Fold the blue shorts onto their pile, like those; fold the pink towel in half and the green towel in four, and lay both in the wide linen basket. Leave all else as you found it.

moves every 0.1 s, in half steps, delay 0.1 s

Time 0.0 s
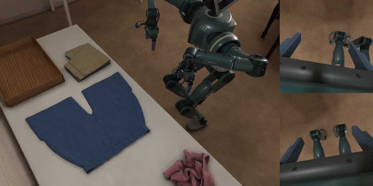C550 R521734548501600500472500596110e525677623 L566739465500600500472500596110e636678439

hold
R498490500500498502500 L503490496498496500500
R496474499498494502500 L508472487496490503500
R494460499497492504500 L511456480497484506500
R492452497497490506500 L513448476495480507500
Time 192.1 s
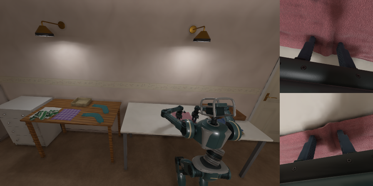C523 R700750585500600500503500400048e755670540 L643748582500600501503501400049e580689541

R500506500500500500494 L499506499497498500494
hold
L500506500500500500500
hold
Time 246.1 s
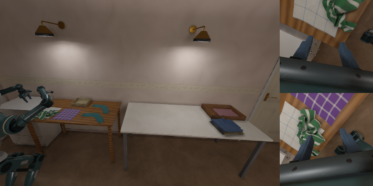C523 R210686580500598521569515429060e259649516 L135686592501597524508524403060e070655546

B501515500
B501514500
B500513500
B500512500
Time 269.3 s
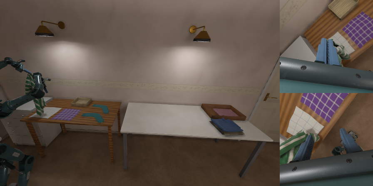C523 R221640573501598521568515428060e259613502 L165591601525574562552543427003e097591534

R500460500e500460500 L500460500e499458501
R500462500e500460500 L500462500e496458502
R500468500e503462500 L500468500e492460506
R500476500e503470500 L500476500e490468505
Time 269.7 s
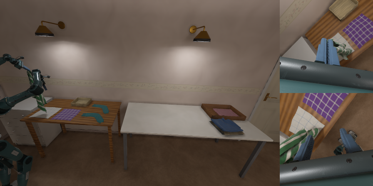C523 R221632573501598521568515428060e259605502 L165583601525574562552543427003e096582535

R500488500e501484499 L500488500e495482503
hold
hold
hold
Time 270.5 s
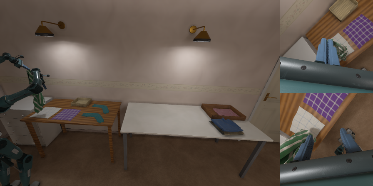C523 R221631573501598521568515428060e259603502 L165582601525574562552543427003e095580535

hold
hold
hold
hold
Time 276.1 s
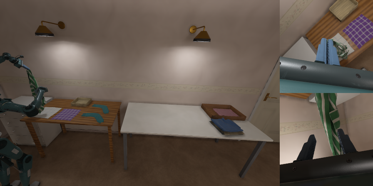C523 R208641566432541561433500426050e268640464 L165582601525574562552543427003e095580535

hold
B500499500
B500497500
B500496500
B500495500
B500494500
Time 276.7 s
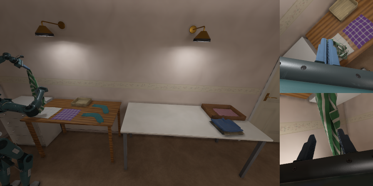C523 R209641566432541561433500426050e270640464 L166582601525574562552543427003e096580535

B499492500
B499491500
B499490500
B500490500
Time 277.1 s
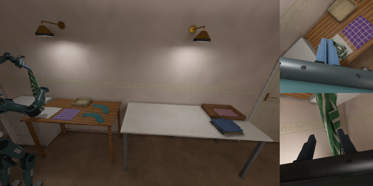C523 R213641565432541561433500426050e273640463 L169582601525574562552543427003e100580535

B500488500
B500487500
B499486500
B499485500
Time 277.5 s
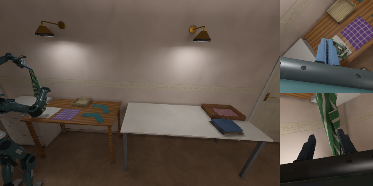C523 R218641565432541561433500426050e279640463 L174582600525574562552543427003e105580535

B499484500
B499483500
B499482500
B499480500
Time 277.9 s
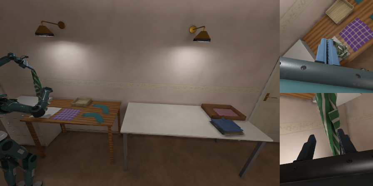C523 R225641564432541561433500426050e286640462 L181582600525574562552543427003e112580534

B499479500
B499479500
B499478500
B499477500
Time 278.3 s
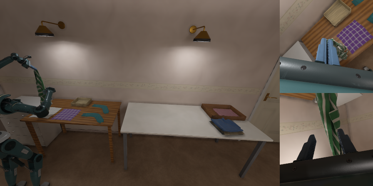C523 R234641564432541561433500426050e295640462 L190582599525574562552543427003e121580533

B499476500
B499475499
B499474499
B499473500
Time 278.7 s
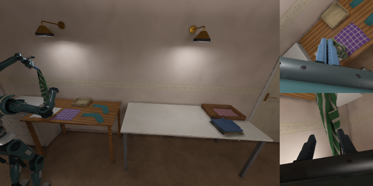C523 R244641563432541561433500426050e305640461 L201582598526574562552543426003e132580532

B499472500
B499471500
B498470500
B498469500
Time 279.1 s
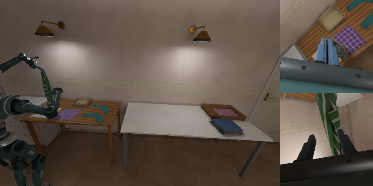C523 R256641562432541561433500426050e318640460 L213582597526574562552543426003e144580531

B499469500
B499468500
B499467500
B498467500
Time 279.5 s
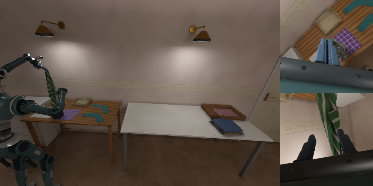C523 R268641561432541561433500426050e328640459 L224582596526574562552543426003e154580531

B498466500
B498465500
B499464500
B499464500
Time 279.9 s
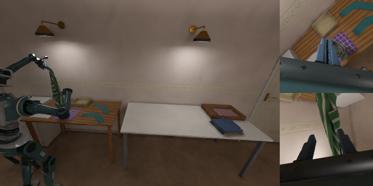C523 R282641559432541561433500426050e342640457 L239582595526574562552543426003e169580529

B498463500
B498463500
B498463499
B498462499
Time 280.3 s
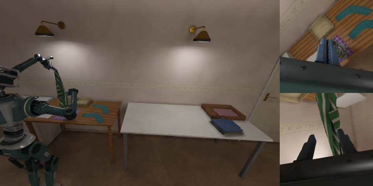C523 R298641558432541561433500426050e358640456 L254582594526574562552543426003e184580528

B498461500
B498461500
B498460500
B498460500
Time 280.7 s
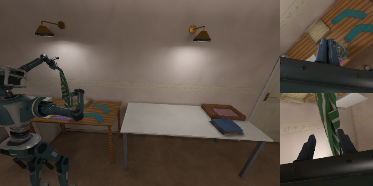C523 R316641556432541561433500426050e378640454 L273582592526574562552543426003e205580526

B499459500
B499459500
B498459500
B498458500
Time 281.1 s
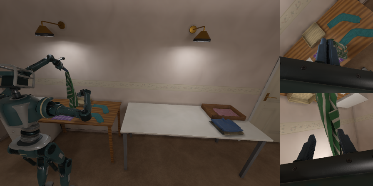C523 R332641555432541561433500426050e391640453 L288582591526574562552543426003e218580525

B498458500
B498458500
B498458500
B498457499
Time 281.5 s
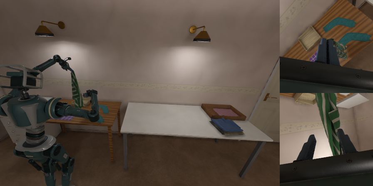C523 R349641554432541561433500426050e409640452 L306582589526574562552543426003e236580524

B498457499
B498457500
B498457500
B498457500
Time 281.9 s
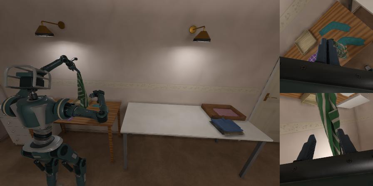C523 R370641552432541561433500426050e432640449 L327582587526574562552543426003e259580522

B498458500
B498458500
B498457500
B498457500
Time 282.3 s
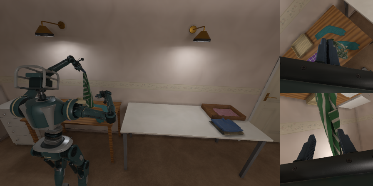C523 R388641550432541561433500426050e450640448 L345582586526574562552543426003e277580520

B498458500
B498458500
B498458500
B498458500
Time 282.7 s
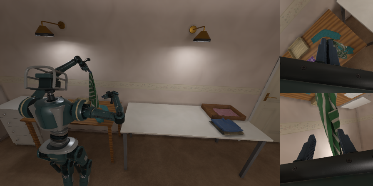C523 R404641549432541561433500426050e463640447 L360582584526574562552543426003e290580519

B498458499
B498458499
B498459500
B498459500
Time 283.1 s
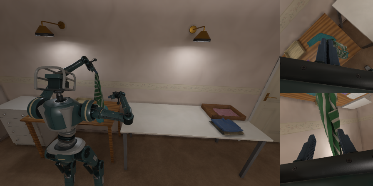C523 R422641547432541561433500426050e481640445 L379582583526574562552543426003e308580517

B498459500
B498460500
B499461500
B499461500
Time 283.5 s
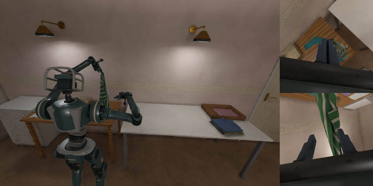C523 R441641545432541561433500426050e503640443 L398582581526574562552543426003e330580515

B498461500
B498461500
B498462500
B498463500
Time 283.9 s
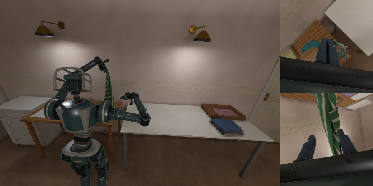C523 R456641544432541561433500426050e515640442 L412582580526574562552543426003e342580514

B498464500
B499464500
B499465499
B498465499
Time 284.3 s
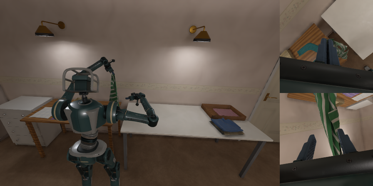C523 R473641543432541561433500426050e534640440 L430582578526574562552543426003e361580513

B498466500
B498467500
B499467500
B499468500
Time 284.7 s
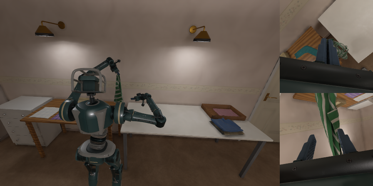C523 R488641541432541561433500426050e549640439 L444582577526574562552543426003e376580511

B499469500
B498470500
B498470500
B499471500
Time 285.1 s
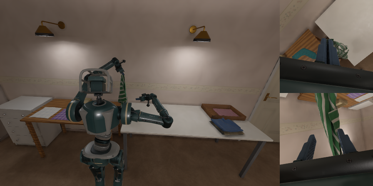C523 R499641540432541561433500426050e558640438 L456582576526574562552543426003e386580511

B499472500
B499473500
B499474500
B499475500
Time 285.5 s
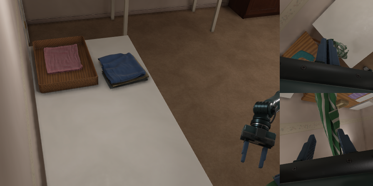C542 R618722413468541415594500465050e690720507 L600662359433574501550543575003e687660319

B499476500
B499477500
B499478500
B499479500
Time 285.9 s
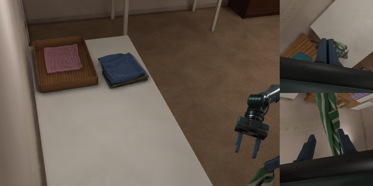C542 R615722421468541415594500465050e688720514 L598662368433574501550543575003e684660326

B499480500
B499481500
B499482500
B499482499
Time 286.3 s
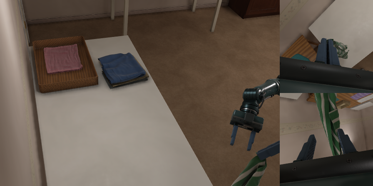C542 R613722430468541415594500465050e686720522 L595662376433574501550543575003e682660335

B499483499
B499485500
B499486501
B500488500
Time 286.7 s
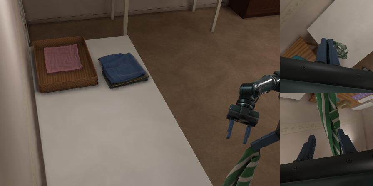C542 R611722437468541415593500465050e684720529 L593662383433574501550543575003e680660342

B500489500
B500489500
B499490500
B499491500
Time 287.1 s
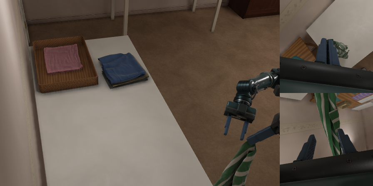C542 R609722442468541415594500465050e682720535 L592662388433574501550543575003e678660347

B499493500
B500494500
B500495500
B500496500
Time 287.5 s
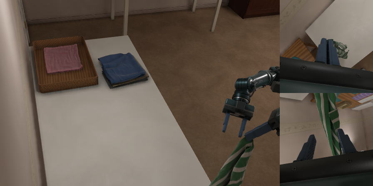C542 R608722445468541415594500465050e682720537 L591662391433574501550543575003e678660350

hold
B500499500
hold
B500498500
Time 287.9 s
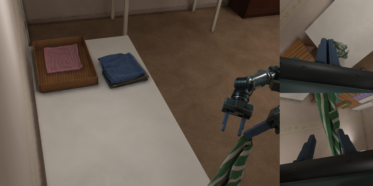C542 R608722445468541415594500465050e681720538 L591662392433574501550543575003e677660351

B500496500
B501493500
B501491500
B501489500
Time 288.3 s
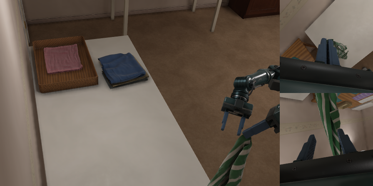C542 R608722447468541415594500465050e681720539 L590662393433574501550543575003e677660352

B501487500
B502485500
B502482500
B502480500
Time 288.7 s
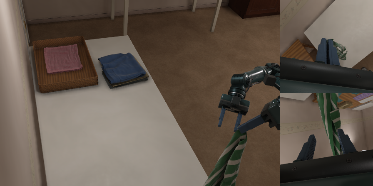C542 R605722452468541415594500465050e678720546 L588662399433574501550543575003e674660359

B502478500
B502477500
B502475501
B503473501
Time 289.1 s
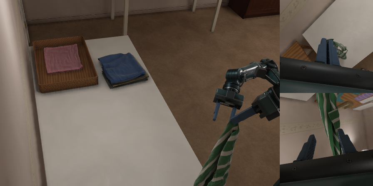C542 R601722460468541415594500465050e675720553 L584662407433574501550543575003e671660365

B503470500
B503469500
B503468500
B503466501
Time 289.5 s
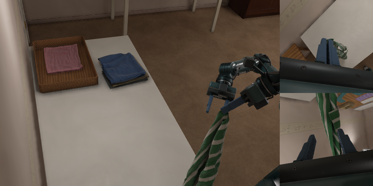C542 R596722471468541415594500465050e669720564 L579662418433574501550543575003e666660376

B504465501
B504464500
B504463500
B503461500
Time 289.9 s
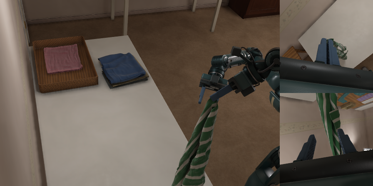C542 R590722484468541414594500465050e663720577 L573662431433574501549543575003e659660390

B504461501
B504460501
B504460500
B504459500
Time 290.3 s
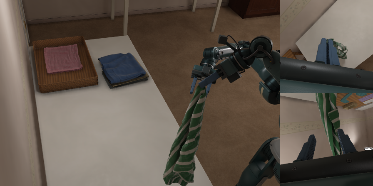C542 R582722501468541414594500465050e654720596 L565662448433574501549543576003e651660409

B504459500
B504459501
B504459501
B504458501
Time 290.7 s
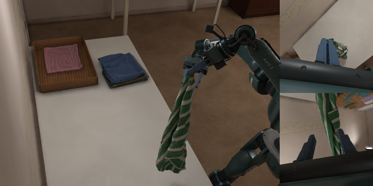C542 R575722515468541414594500465050e648720608 L558662462433574501549543576003e645660421

B504458500
B504459500
B504460500
B504461501
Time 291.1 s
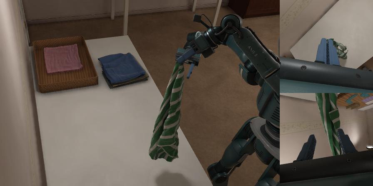C542 R568722531468541414594500465050e641720624 L551662478433574501549543576003e638660437

B504461501
B504461500
B503463500
B503464500
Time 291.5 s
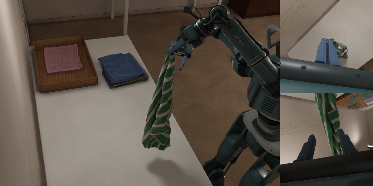C542 R560722548468541414594500465050e632720643 L543662495433574501549543576003e629660455

B503465501
B504467500
B504468500
B503469500
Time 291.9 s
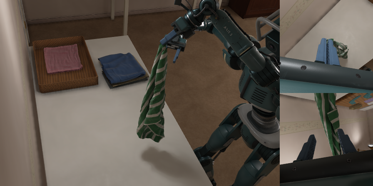C542 R554722560469541414594500465050e627720653 L538662506433574501549543576003e625660465

B502471501
B502473501
B503475500
B503477500
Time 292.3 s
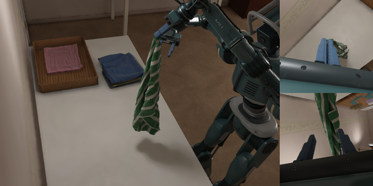C542 R549722571469541414594500466050e621720664 L532662517433574501549543576003e619660477

B502479500
B502480500
B502482500
B501485500
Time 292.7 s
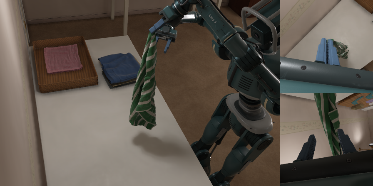C542 R545722579469541414594500466050e617720673 L528662526433574501549543576003e615660485

B501488500
B501490500
B501491500
B501494500
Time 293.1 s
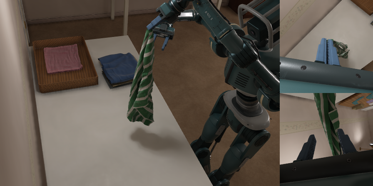C542 R543722584469541414594500466050e615720678 L526662531433574501549543576003e613660490

B500496500
hold
hold
hold
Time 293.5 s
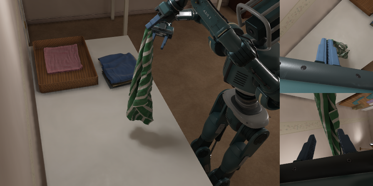C542 R542722586469541414594500466050e614720679 L525662532433574501549543576003e612660492

hold
hold
hold
hold
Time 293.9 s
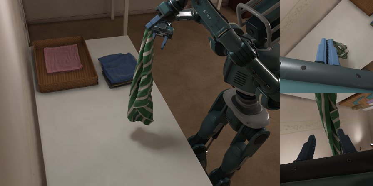C542 R542722586469541414594500466050e614720679 L525662532433574501549543576003e612660492

hold
hold
hold
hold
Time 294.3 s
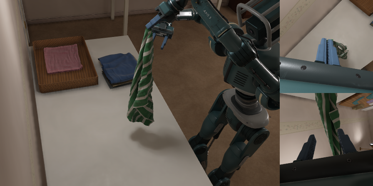C542 R542722586469541414594500466050e614720679 L525662532433574501549543576003e612660492

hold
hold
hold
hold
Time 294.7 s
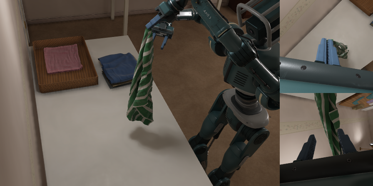C542 R542722586469541414594500466050e614720679 L525662532433574501549543576003e612660492

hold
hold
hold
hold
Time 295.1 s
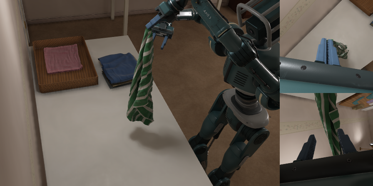C542 R542722586469541414594500466050e614720679 L525662532433574501549543576003e612660492

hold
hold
R493506490498492501488
R486510480498484501500
R481514471497478499500
